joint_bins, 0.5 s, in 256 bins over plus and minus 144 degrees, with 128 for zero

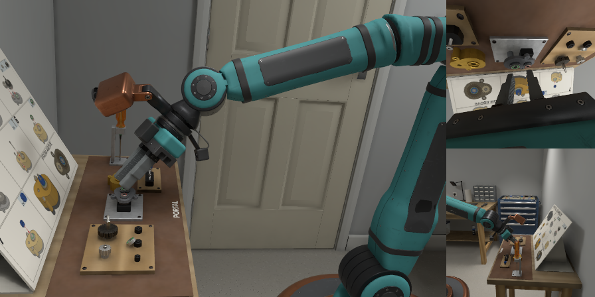R joints 5 -11 121 27 32 -39, 669 5 62, 65 19 -73, -28 96 0, 23. Camera 690 760 433, -24 -90 -36, -97 22 11

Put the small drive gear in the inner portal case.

116 130 125 106 126 159 75
